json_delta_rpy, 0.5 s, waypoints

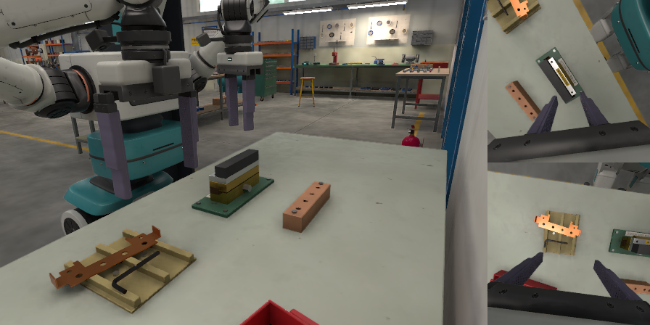R 462 -309 966, 0 0 -100, 0 100 0, 128. L 393 25 973, 0 1 -100, -92 40 0, 56. Base. Camera 819 -623 1137, -52 79 -33, 84 54 -3

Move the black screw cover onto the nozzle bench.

{"right": {"position": {"x": -0.2, "y": 0.2, "z": 0.2}}, "left": {"position": {"x": 15.9, "y": -38.8, "z": -40.0}, "rotation": {"roll": -0.3, "pitch": 0.0, "yaw": 20.8}}, "base": {"forward": -0.3, "left": 0.0, "turn_left": 0.0}}
